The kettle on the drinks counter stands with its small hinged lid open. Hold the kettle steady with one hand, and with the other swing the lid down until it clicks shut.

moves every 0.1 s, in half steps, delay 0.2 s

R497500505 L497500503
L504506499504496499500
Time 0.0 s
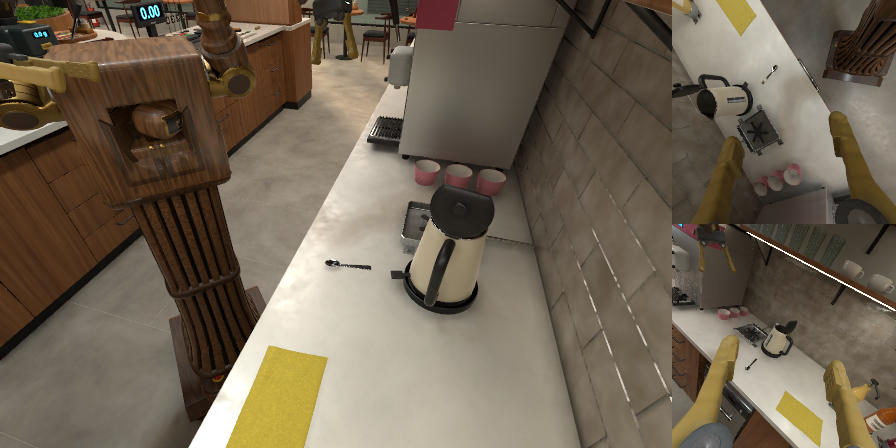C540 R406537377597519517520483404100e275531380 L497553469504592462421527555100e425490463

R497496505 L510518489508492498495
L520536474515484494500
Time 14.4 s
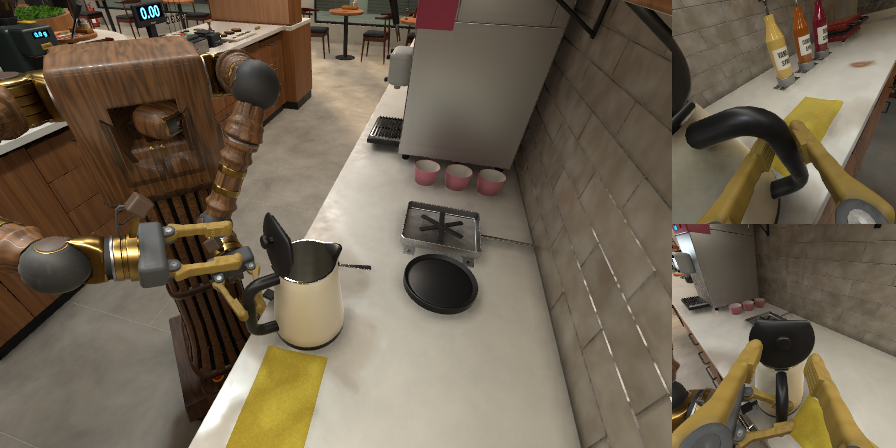C540 R458591346586524544540521411052e340564358 L460631341549528417413502450015e456549420

R521504524 L498496509e492516494
R535508532499500502500 Le494520493
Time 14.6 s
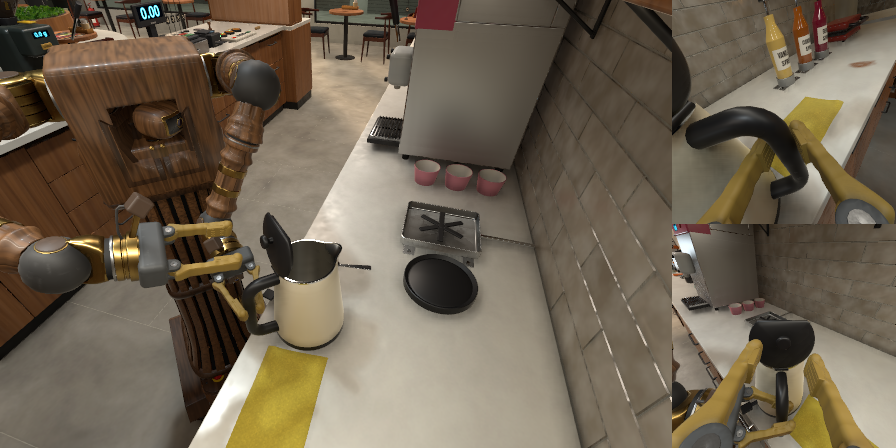C540 R458591346586524544540521411052e341564358 L460631341549528417413502450015e457549420

R541510537499500502496 L498498509e494520493
R541510537 Le494520493
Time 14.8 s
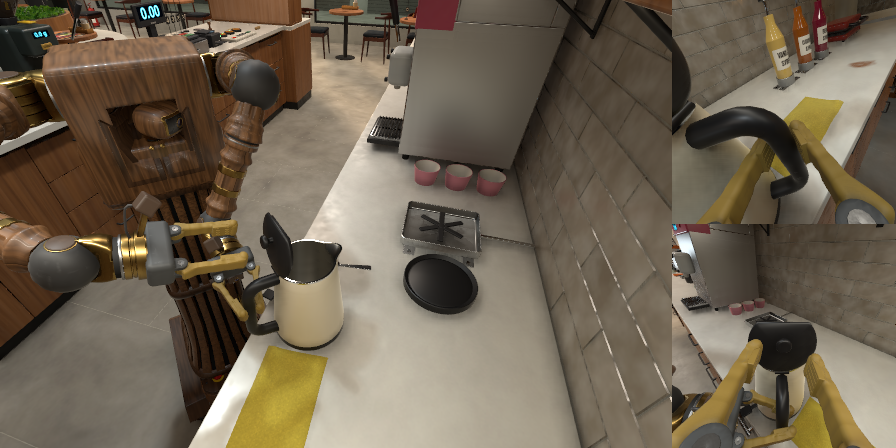C540 R461592348586524544540521411052e344564359 L460631341548528417413503450015e456549420

R536508534500498500495 Le494520493
R528506530 Le494520493
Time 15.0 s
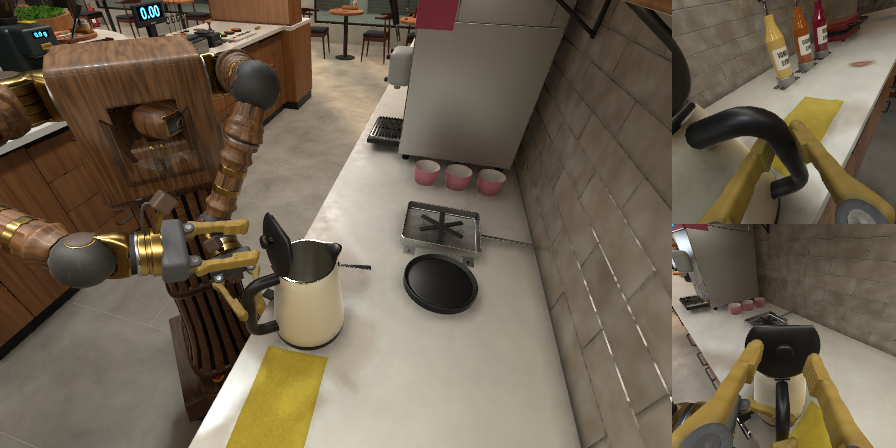C540 R466593351586525545540521411048e348565360 L460631341549528417413503450015e457549420

R522504527 Le492516494
R513502526 Le492516494
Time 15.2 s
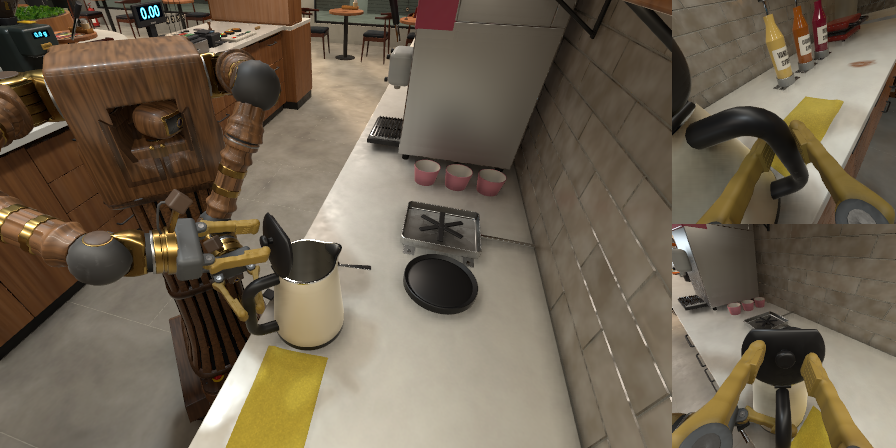C540 R469594352586525545541521411045e351566362 L460631341549528417413503450015e457550420

Le492516494
Le494520493
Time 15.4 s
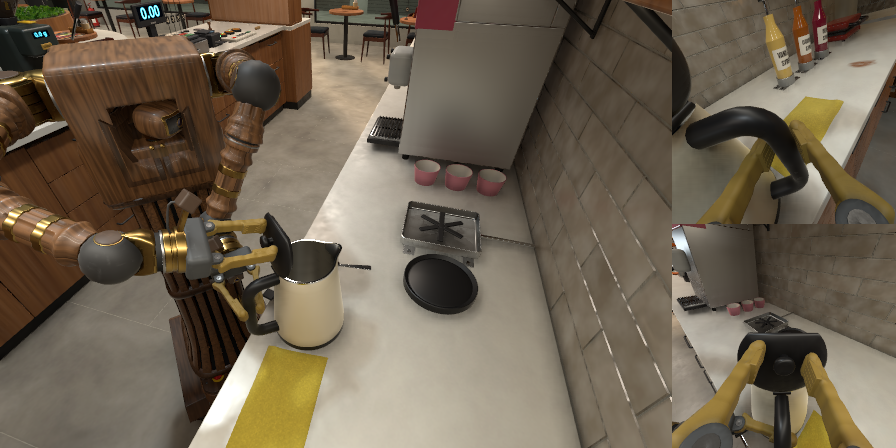C540 R471594353586525545540521411045e353566362 L460631341549528417413503450015e456549420

R494498518500498500471 Le494520493
Le494520493
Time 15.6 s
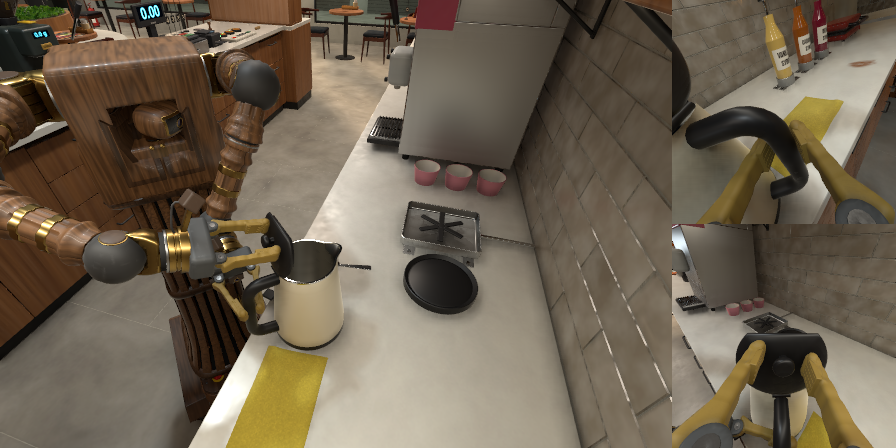C540 R471594353586525544540521411045e353566362 L460631341548528417413503450015e456549420

Le492516494
Le492516494
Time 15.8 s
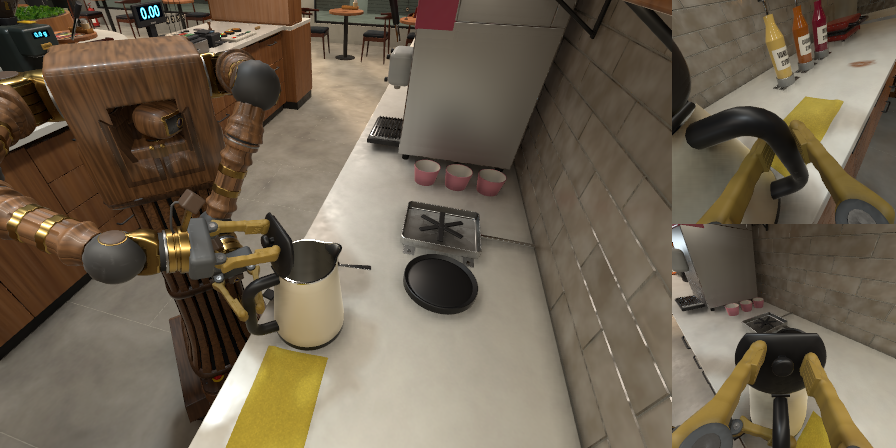C540 R471594353586525544540521411019e353566362 L460631341548528417413503450015e457549420

Le492516494
Le494520493
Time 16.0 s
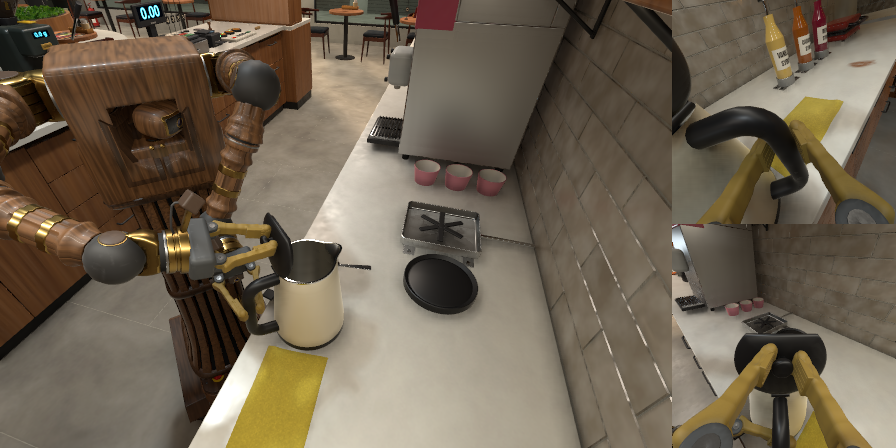C540 R471594353586525544540521411018e353566362 L460631341548528417413503450015e456549420

Le494520493
Le494520493
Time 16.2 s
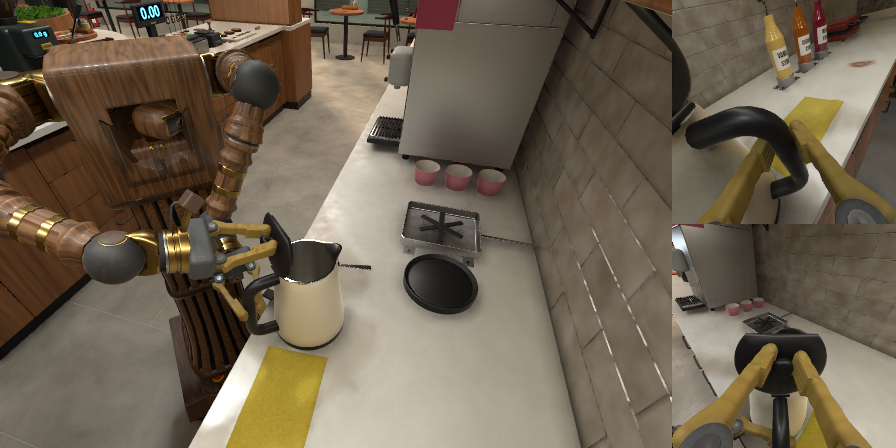C540 R471594353586525544540521411018e353566362 L460631341548528417413503450015e456549420

Le492516494
Le492516494
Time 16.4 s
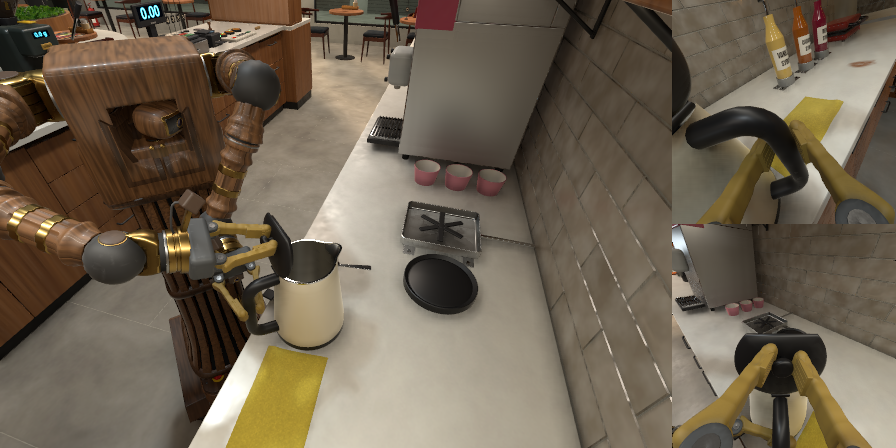C540 R471594353586525544540521411018e353566362 L460631341548528417413503450015e457549420

Le492516494
Le494520493
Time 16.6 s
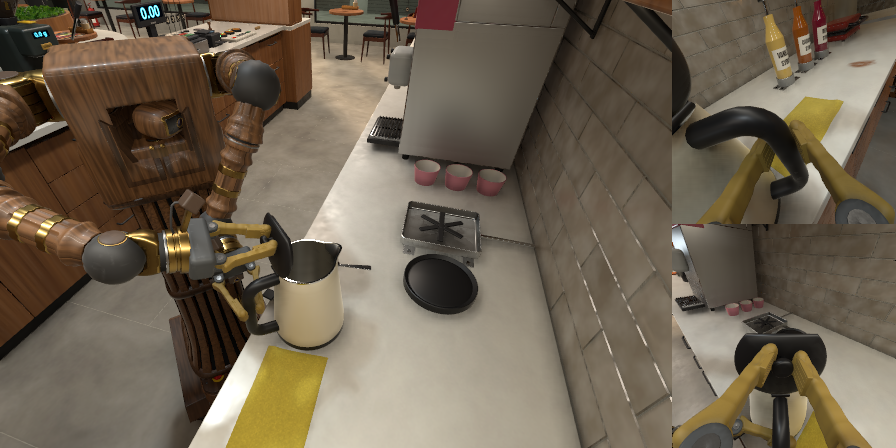C540 R471594353586525544540521411018e353566362 L460631341548528417413503450015e456549420

R495498522 Le494520493
R505498526495500503500 Le494520493
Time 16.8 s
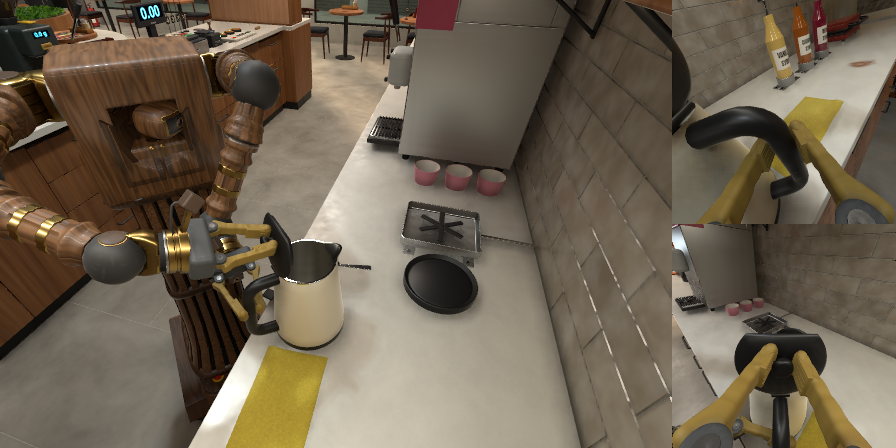C540 R471594353586525544540521411018e353566362 L460631341548528417413503450015e456549420

R517500533492502508500 Le492516494
R531504541487504514500 Le492516494
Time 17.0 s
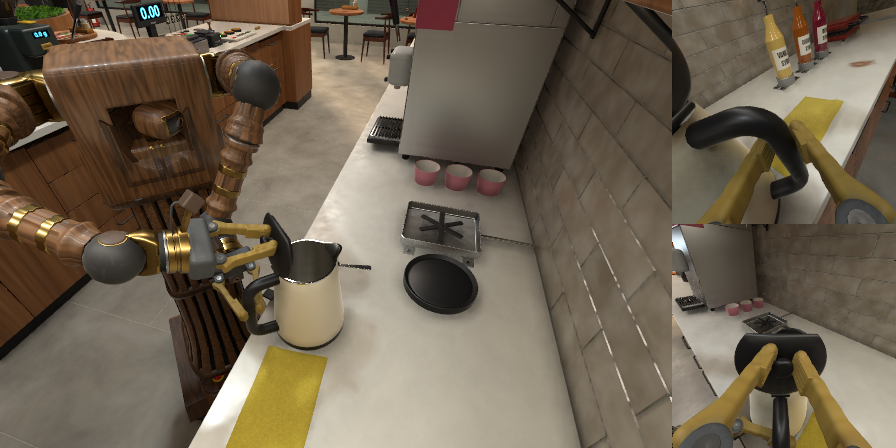C540 R472594353586526543539520410018e353566363 L460631341549528417413503450015e457549420

R541510545484504517500 Le492516494
R543518547482506517500 Le494520493
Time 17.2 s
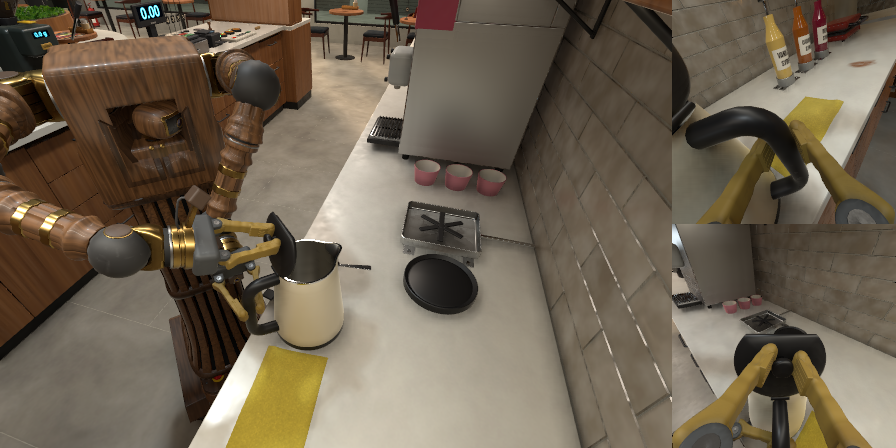C540 R474594354586530541537519409018e356563364 L460631341548528417413503450015e457549420

R545526544480508518500 L500498506e494520493
R539534539480508518500 Le494520493
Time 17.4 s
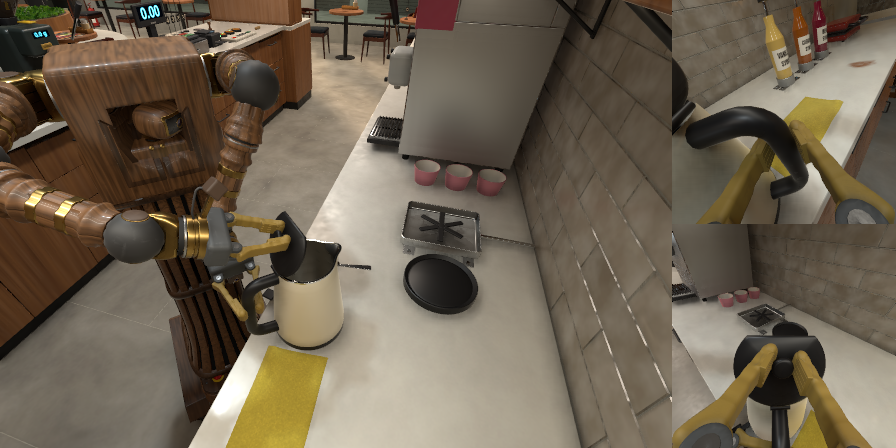C540 R479596358585537539535516408018e360560366 L460631341549527417413503450015e456550420

R536540536482508517500 Le495514495
R529542532483508515500 Le495514495
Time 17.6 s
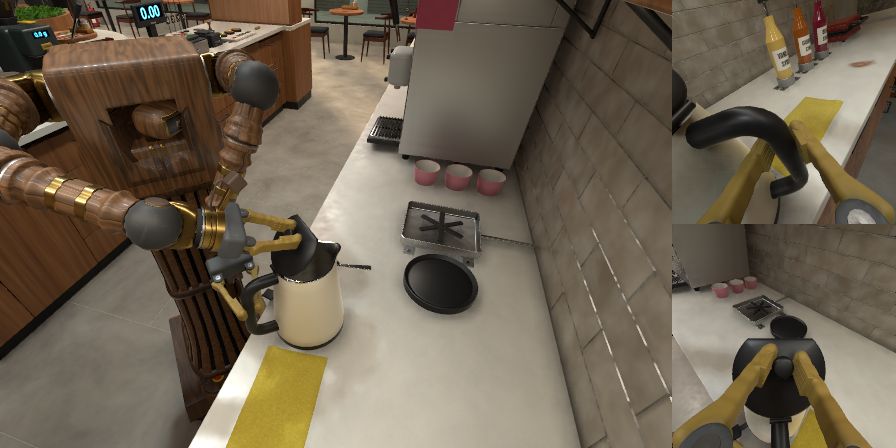C540 R483598360583544534532512406018e364558369 L460631341549527417413503450015e456550420

R522542529485508512500 Le495514495
R515536525488506509500 Le497518495
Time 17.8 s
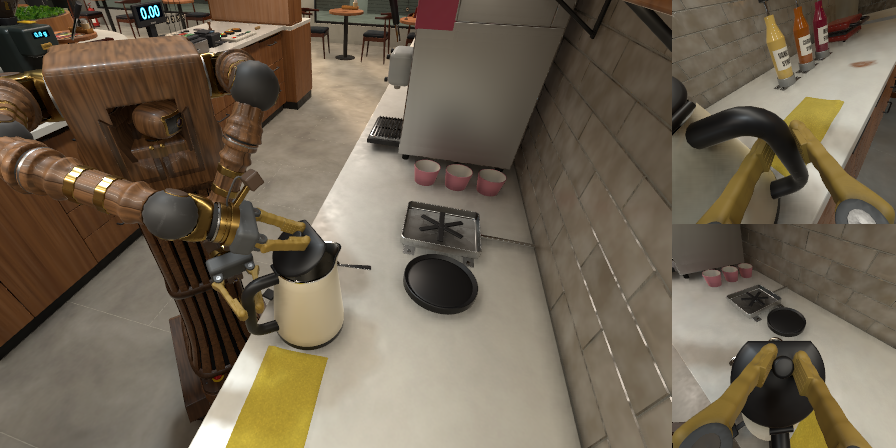C540 R486602362581550530530508405019e368556372 L460631341549528417414503450015e456550420

R508530523492504508500 Le497518495
R504526522495502505500 Le497520495
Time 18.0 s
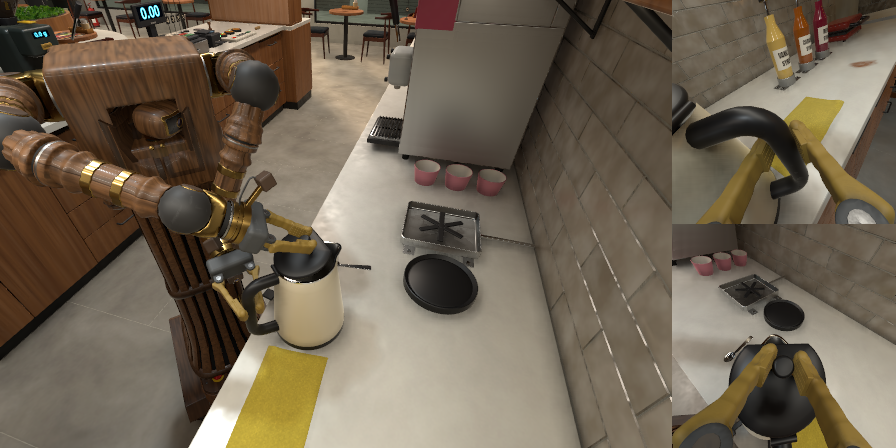C540 R488605362580554525527505404019e371555374 L460631341549528417414503450015e456550420

R500526523497500505500 Le492518494
R498528523 Le490518492
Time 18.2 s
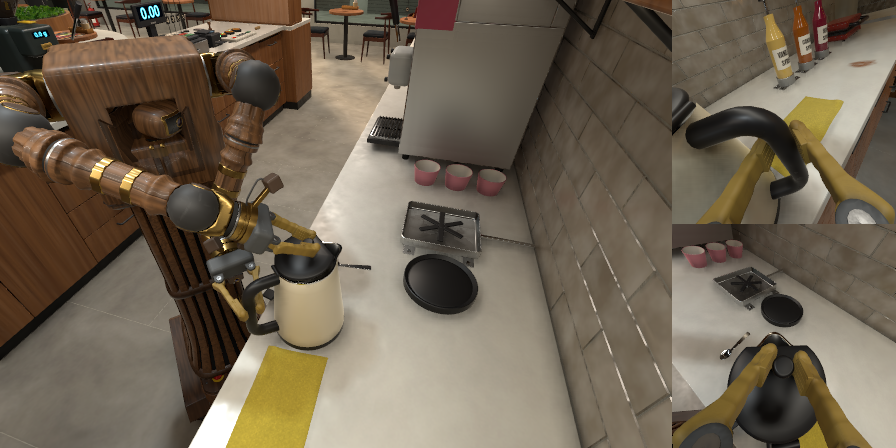C540 R489607363579557522525502403019e373555375 L460631341548528417413502450015e457549420

R496530526 Le490516492
R494526531 Le492520492
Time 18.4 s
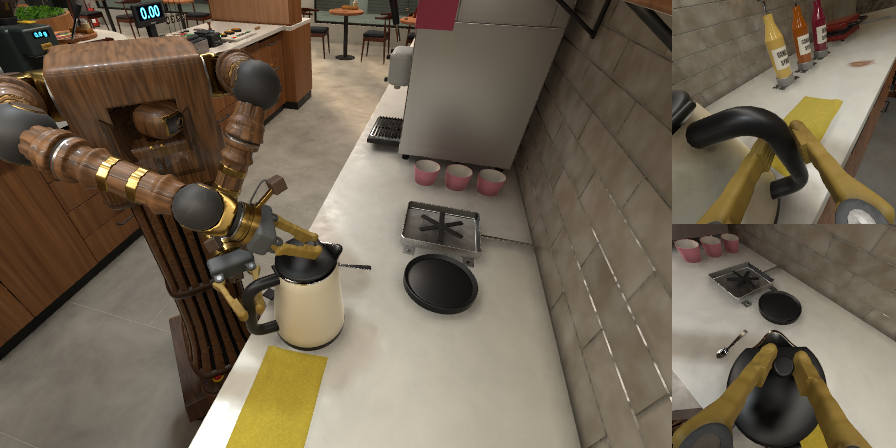C540 R490608362579558520523501403019e374555376 L460631341548529417413503451015e457549420

R490520534 Le492522492
Le494522493
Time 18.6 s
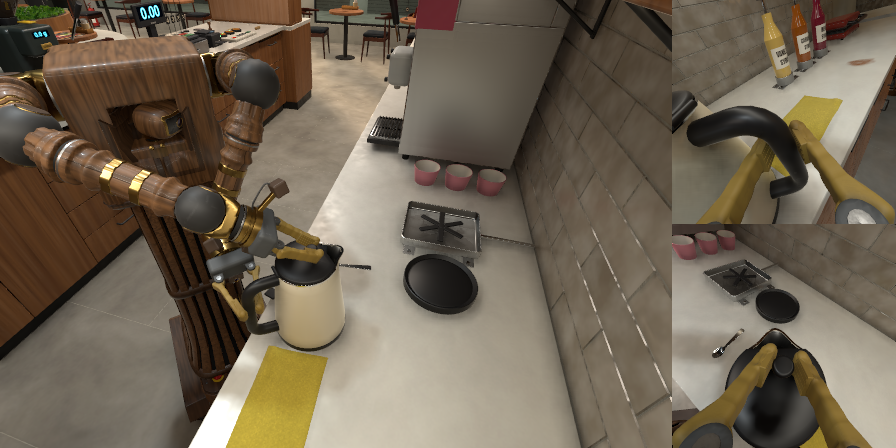C540 R490609361580557519523501403019e374556376 L460631341548529417413503451015e457549420

Le494522493
Le490518492
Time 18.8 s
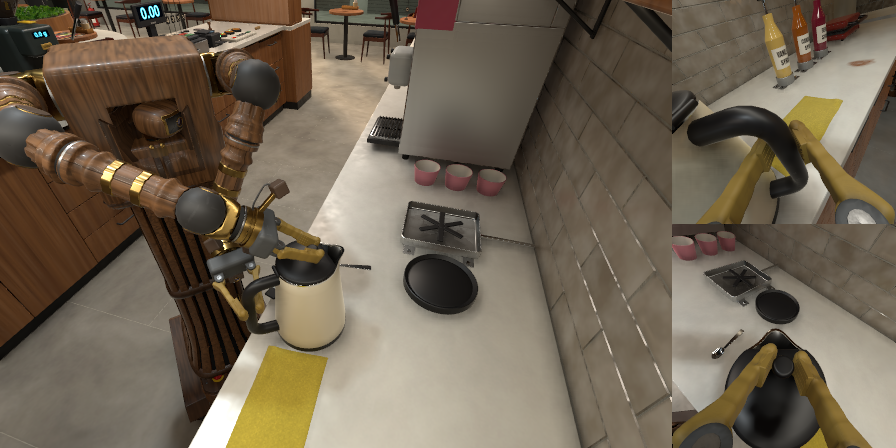C540 R490609362580557519523501403019e374557376 L460631341548528417413503451015e457549420

Le490518492
Le490518492
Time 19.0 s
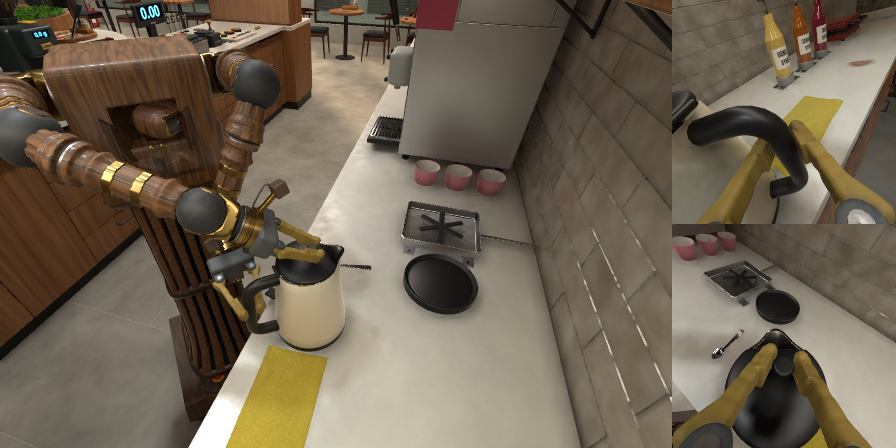C540 R490609362580557520523501403019e374557376 L460631341548528417413503451015e457549420

Le494520493
Le494520493
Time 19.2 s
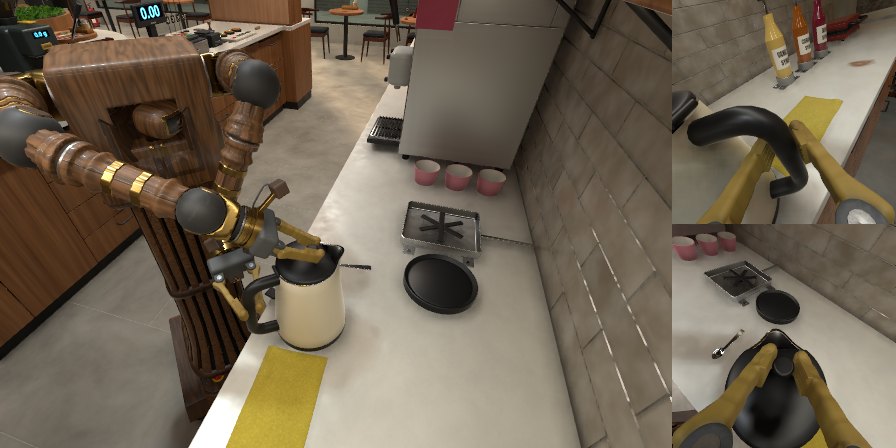C540 R490609362580557520523501403019e374557376 L460631341548528417413503450015e457549420

Le494520493
R487512530 Le490518492
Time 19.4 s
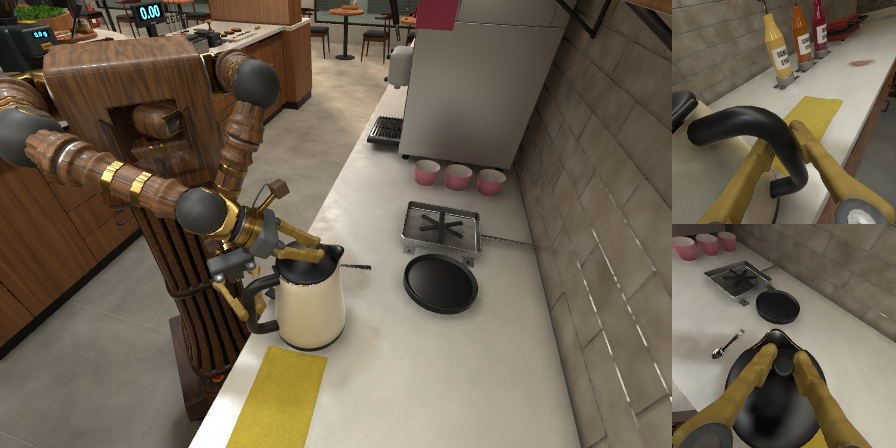C540 R490609362580557520523501403019e374557376 L460631341548528417413503450015e457549420

R487504530503494505521 Le490518492
R487502530 Le490518492
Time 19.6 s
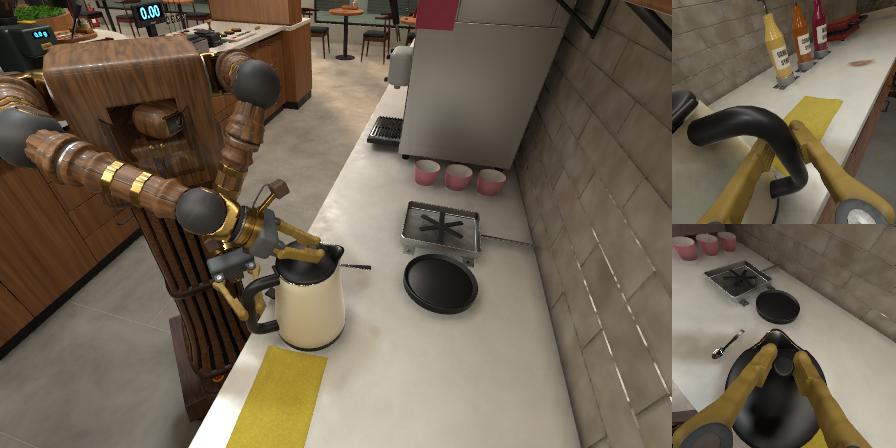C540 R490609362580557520523501403019e374557376 L460631341548528417413503450015e457550420

R489500530503494503532 Le494520493
Le492516494
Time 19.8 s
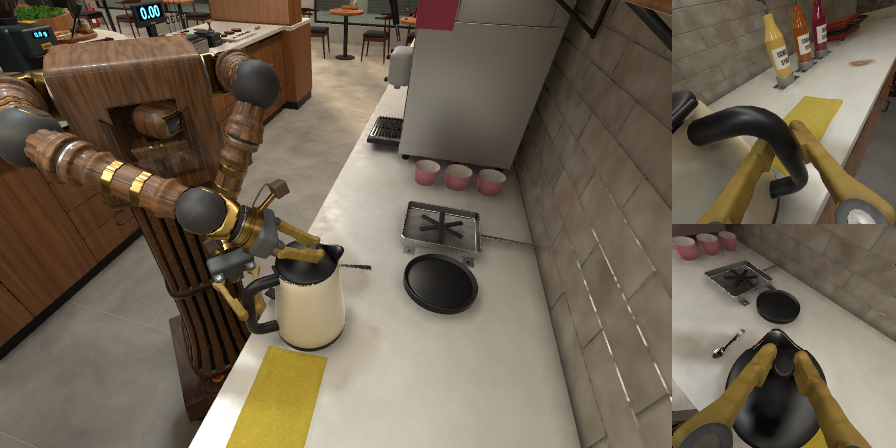C540 R490609362579558520524501403033e374556377 L460631341548528417413503450015e457549420

R490498523502498501509 Le492516494
R482480517 Le492516494
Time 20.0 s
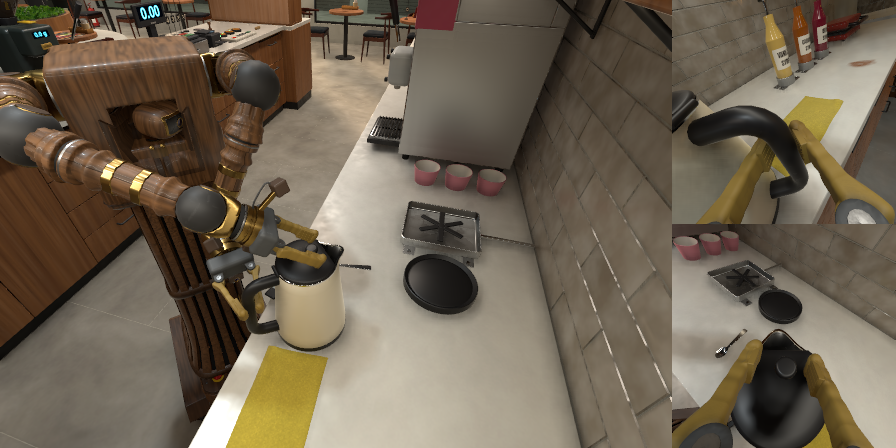C540 R490609363579558522525502403055e375556377 L460631341549528417413503450014e456550420

R473458509500500500513 Le494520493
R459432502 Le494520493
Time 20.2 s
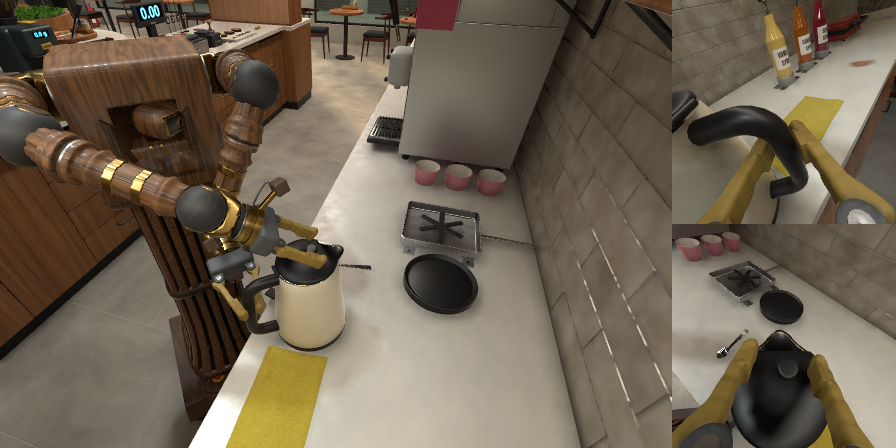C540 R490609363579558522525503403061e374555376 L460631341549528417413503450014e456549420

R443418504500498500514 L499494504e497518495
R426410511 L499480504504500493500e498502499
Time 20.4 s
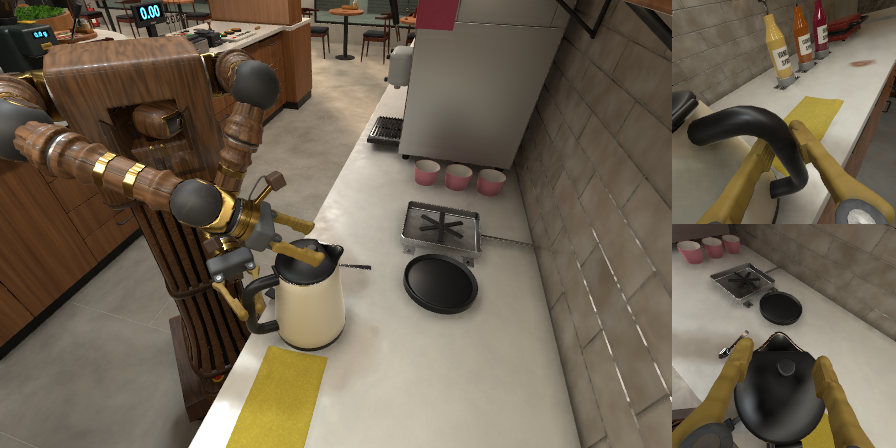C540 R487603363579557521524502403074e371551375 L460631341549528417413503450014e456550420

R413408514500500500511 L502462506506500490500e494488500
R405410516 L506440507e495468505
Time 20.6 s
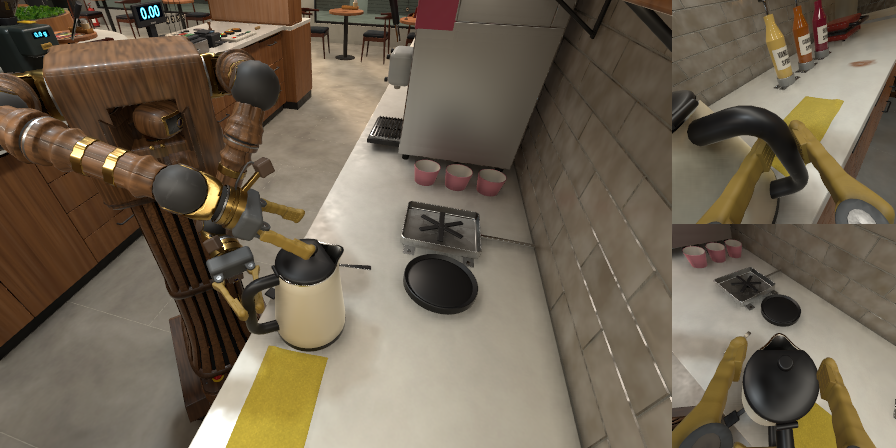C540 R482596363579557522525503403085e365543372 L460631341549528417413503450014e457549420

R406414518500500500505 L517428510507498486500e499460511
R420430519 L541440514505494488500e512472513
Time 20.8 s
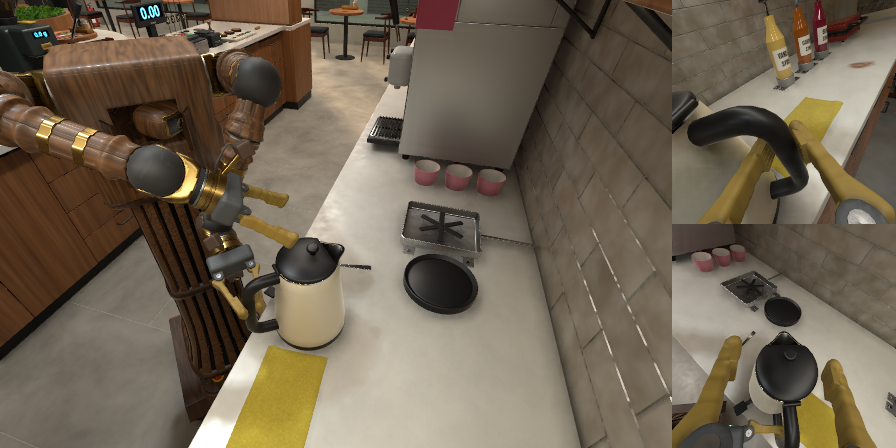C540 R472586364579557521524502403098e356534371 L461626341549528417413503450015e457546421

R440448516 L573460518504488491500e522488515
R466468511 L594480521504484491500e530506513
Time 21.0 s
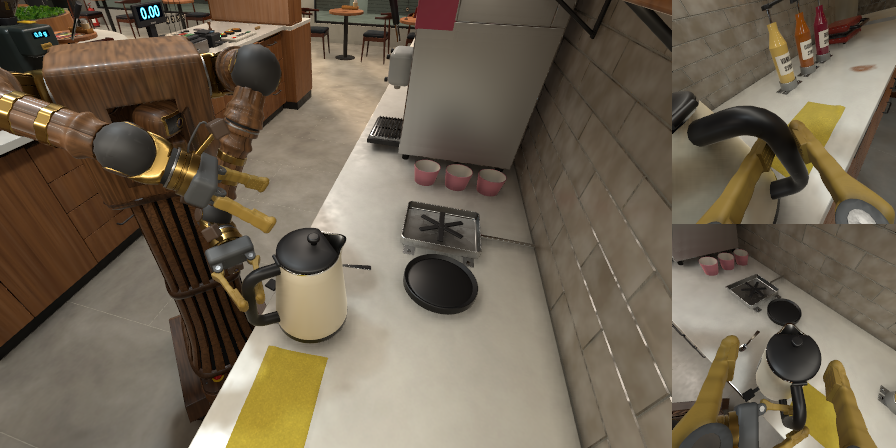C540 R466582365579557521524502403100e349528370 L463621342550528418414504449015e458541423

L603488523504484491500e530512511
L604488525505482488500e529518509
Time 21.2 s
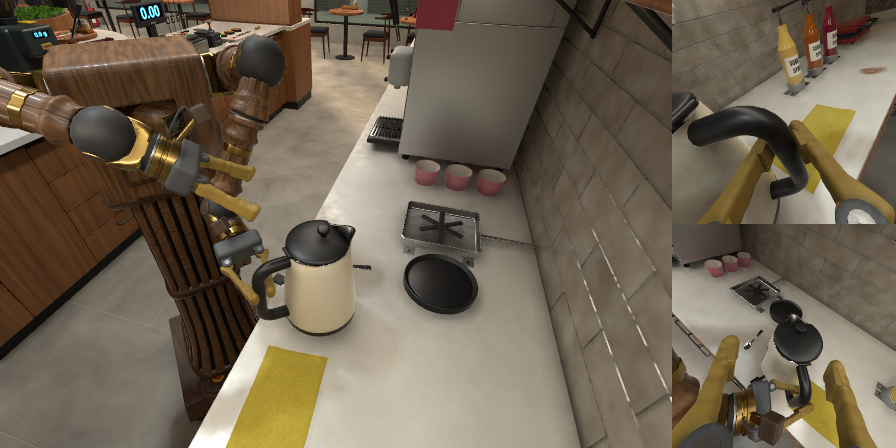C540 R463578365579557521524503403100e345525371 L471620343553528420416503446015e462540425

L600490526506482490500e527518509
L600492526508482490500e525520508
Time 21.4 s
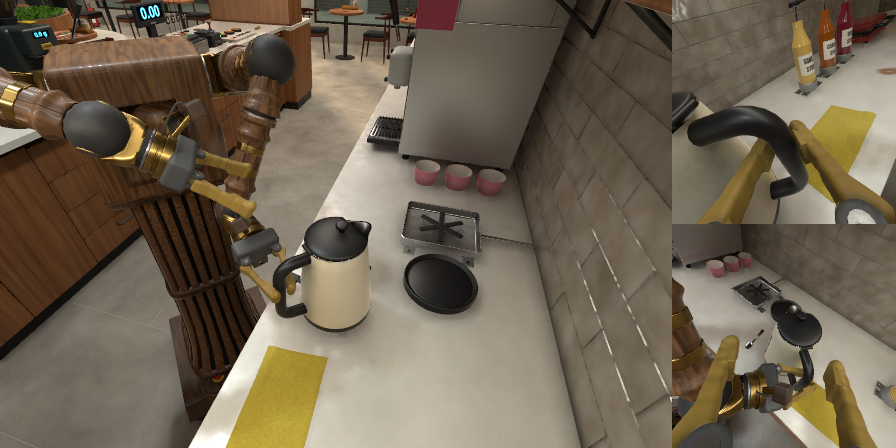C540 R463578365579557521524503403100e345525371 L480620344557528423419503442015e465539427

L602492525506482490500e525524508
L602492525506482490500e520524505
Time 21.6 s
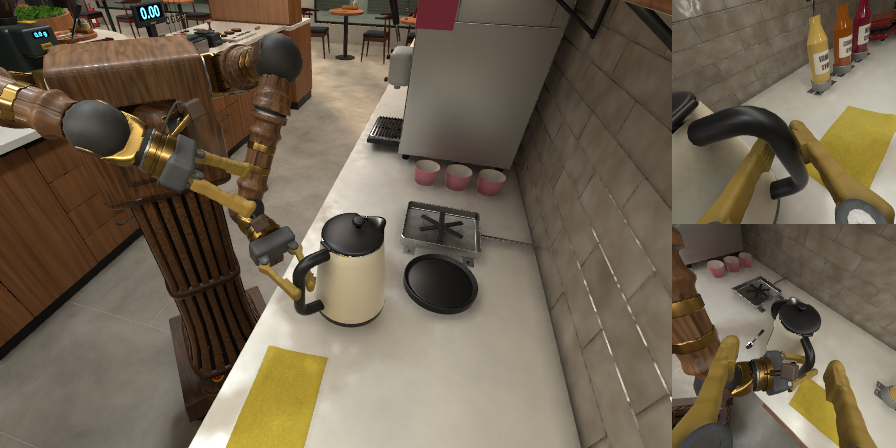C540 R463578365579558522524503403100e345525371 L489620346561528426422504437015e468540429

L602492525506482490500e519530503
L600492526508482492500e517530502
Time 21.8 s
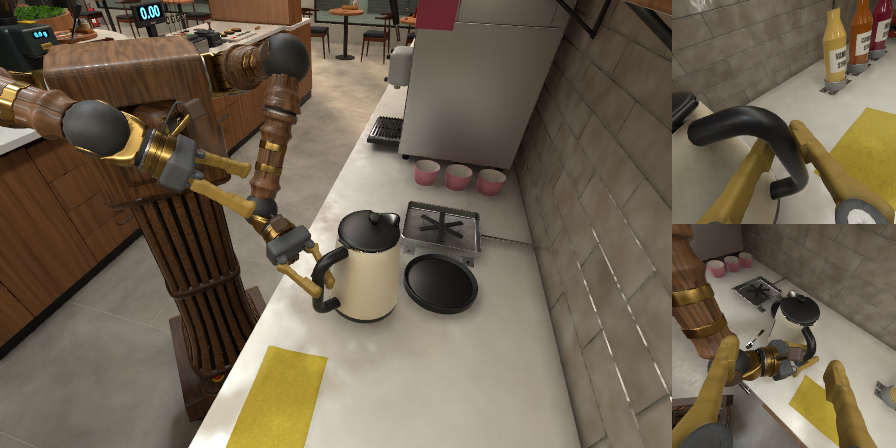C540 R463578365579558522524503403100e345525371 L499620347565527429426503433015e472540431

L600492526508482492500e517534502
L598492528508482492500e517536502
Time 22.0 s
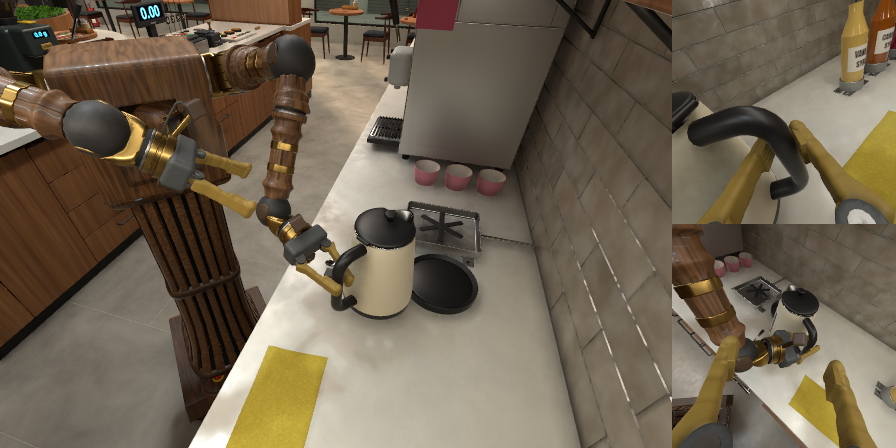C540 R463578365579558522524503403100e345525371 L510620349569527433430503429015e474541433

L599492530508484492500e514538498
L599492530508484492500e512540497
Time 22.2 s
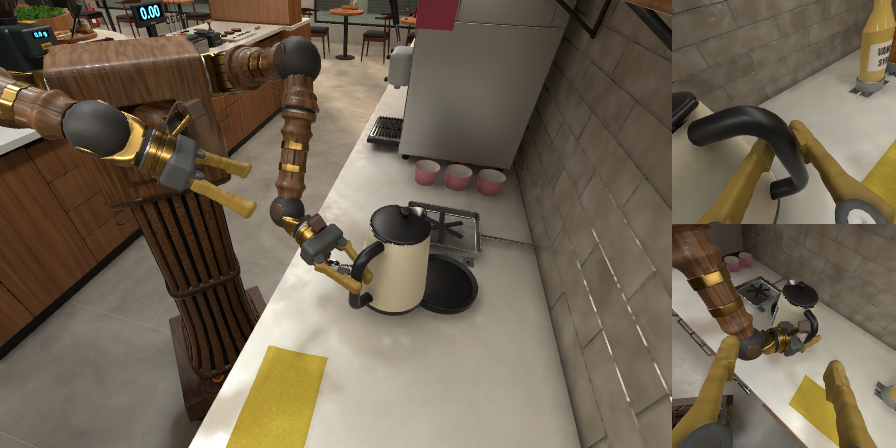C540 R463578365579558522524503403100e345525371 L519620351573527437434503425015e477542435

L598492528508484492500e506544492
L599492530508482492500e506550490
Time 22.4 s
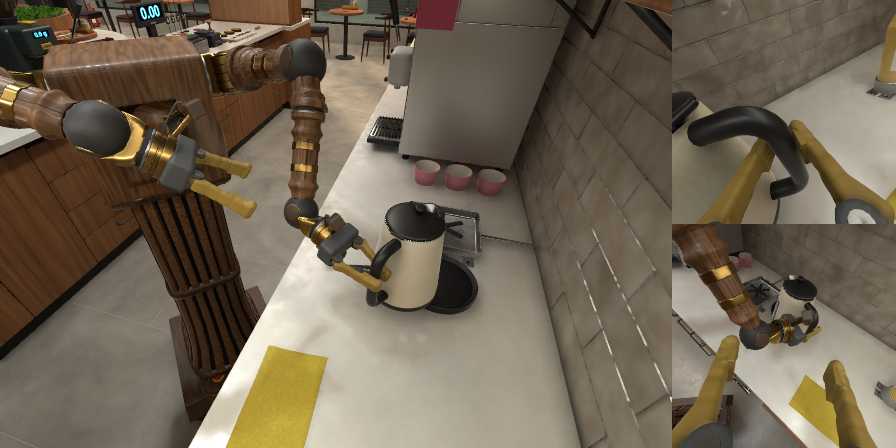C540 R463578365579558522524503403100e345525371 L526620352575527439436503423015e479544437

L597490531508482492500e504550491
L593490532508482492500e503556487
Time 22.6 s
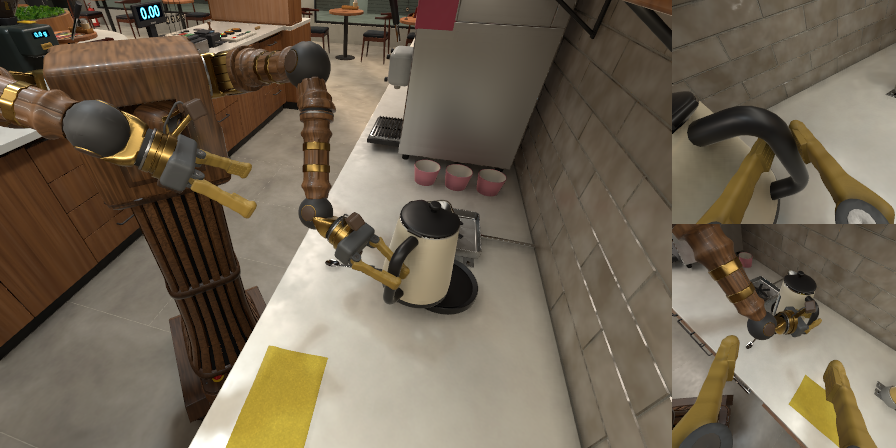C540 R463578365579558522524503403100e345525371 L537620354578527444441503419015e481546438

L584488530510484491500e500558485
Re523530492 L567490526510488491500e495556483
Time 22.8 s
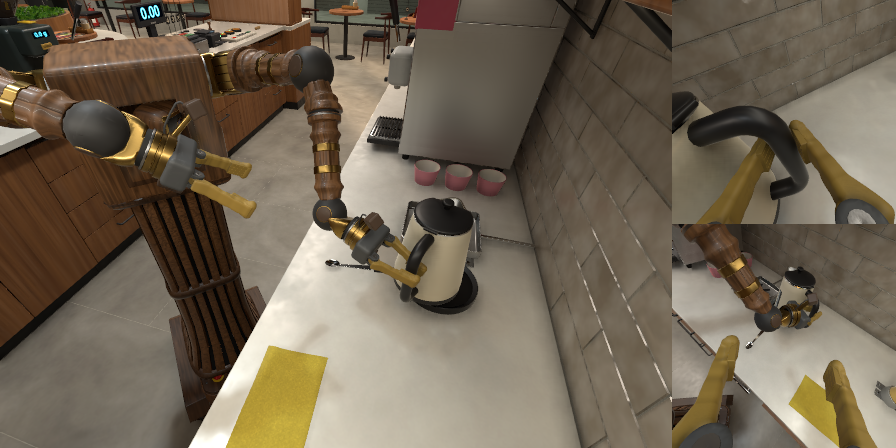C540 R463578365579558522524503403100e345524371 L544620355580527447444503417015e483548439

Re523532494 L549490522509490494500e493552481
R493496506 L525490518509494494500e488546478
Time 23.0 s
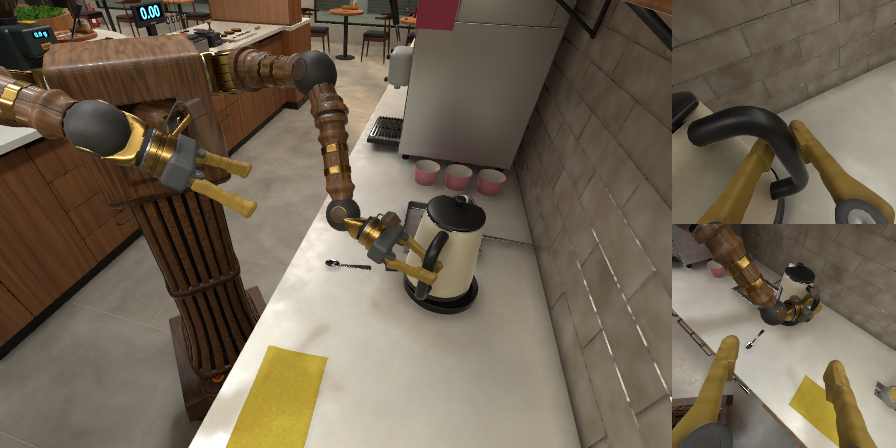C540 R463578365579558522524503403100e345524371 L551620357583527450448504415015e484550439

Re523526492 L510488514e486538477
Re520534489 Le484536477
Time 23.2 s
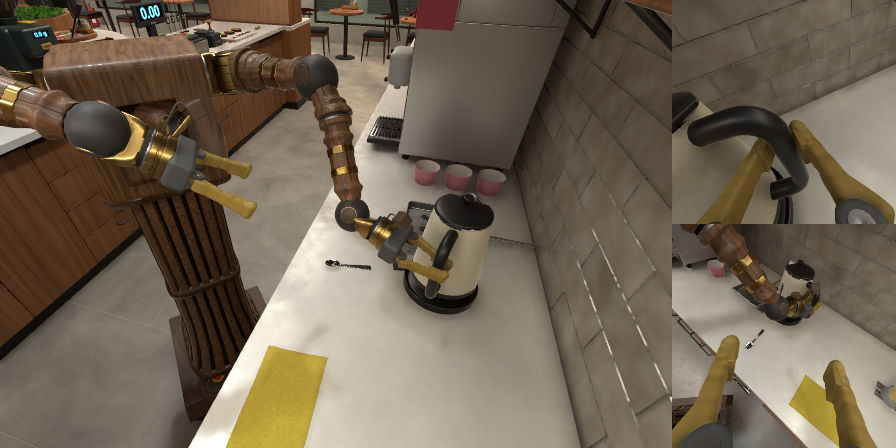C540 R463578365579558522524503403100e345524371 L555620358584527452449503414015e485551439

hold
L494492510511500495500
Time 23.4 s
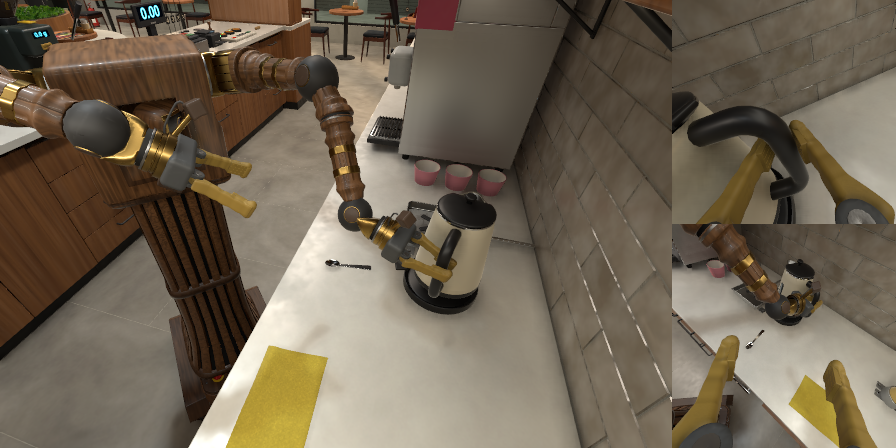C540 R463578366579558522525503403100e345524371 L555620358584527452450503414015e485551439

L494490510511500495500
L495490512
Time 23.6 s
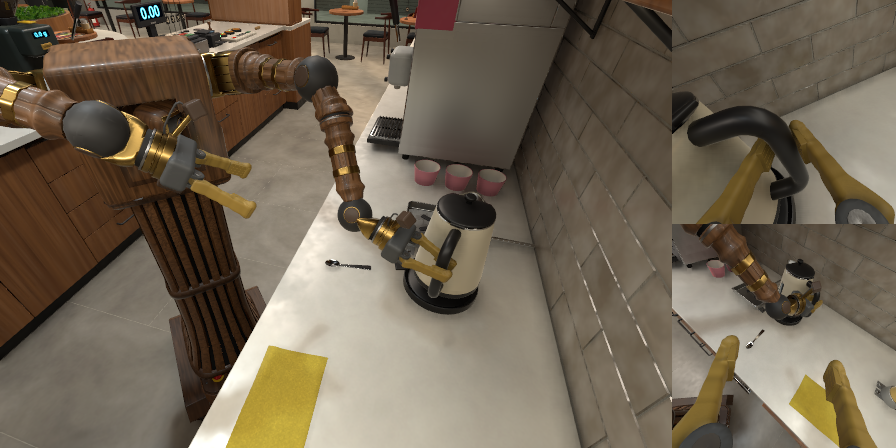C540 R463578365579558522524503403100e344525371 L555620358584527452450503414015e485552439

hold
L497490513511498495500
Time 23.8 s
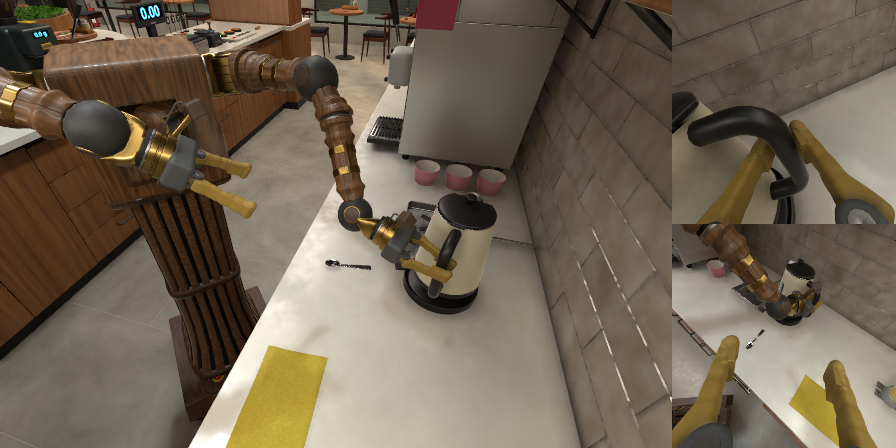C540 R463578365579558522524503403100e344525371 L555620358583527452449504414015e485551439

hold
hold
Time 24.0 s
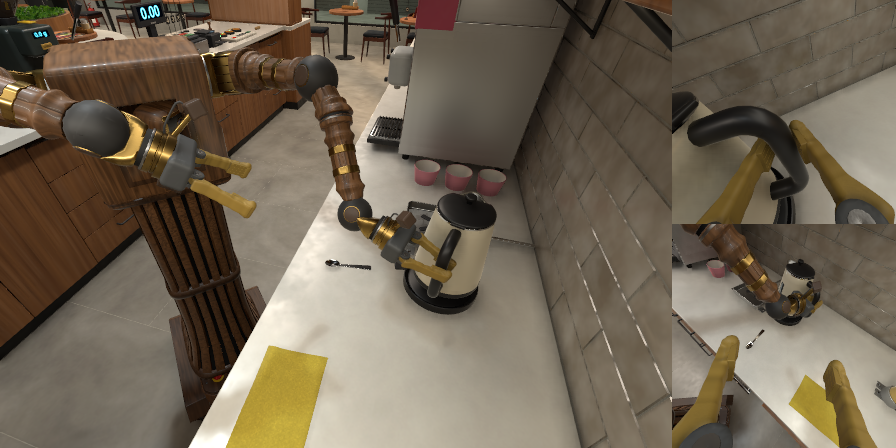C540 R463578365579558522524503403100e344525371 L555620358583528452450504414015e485551439

R493496506 L495490512
hold
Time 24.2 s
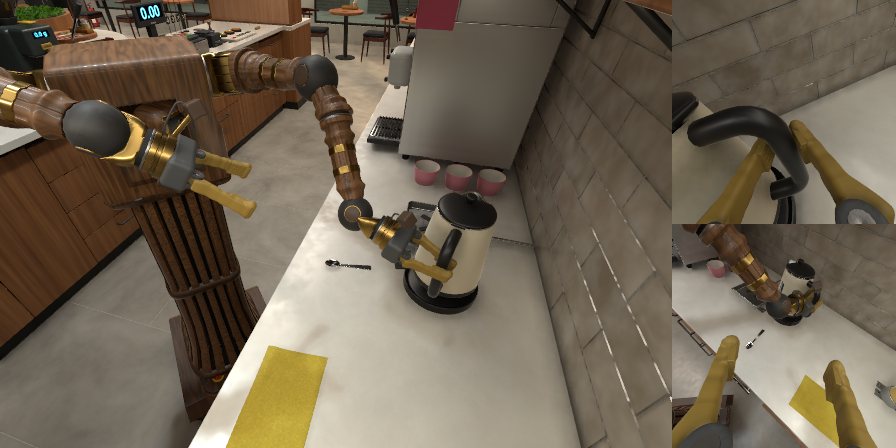C540 R463578365579558522524503403100e344525371 L555620358584528453450504414015e485551439

R493496504
hold
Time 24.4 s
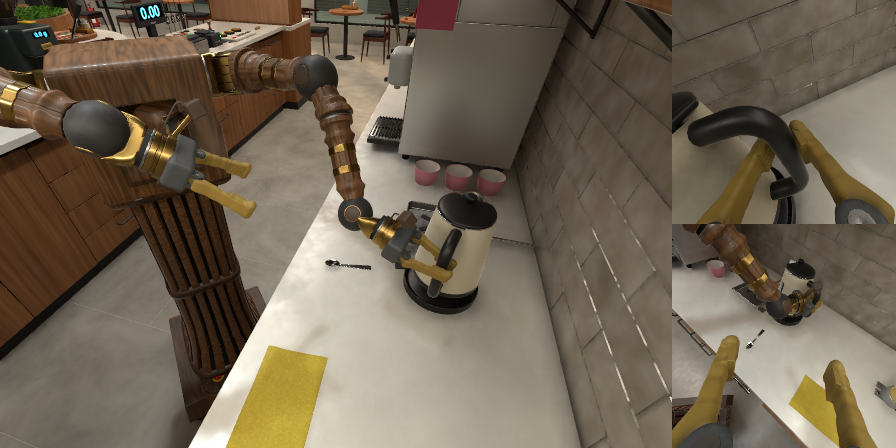C540 R463578365579558522524503403100e344525371 L555620358584528453450504414015e485551439

hold
hold
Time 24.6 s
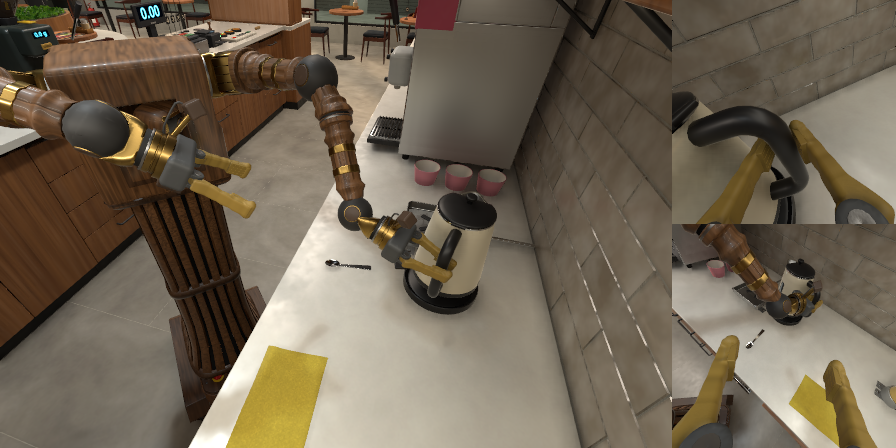C540 R462578365579558522524503403100e344525370 L555620358584528453450504414015e485551439

L495502512
L495514512
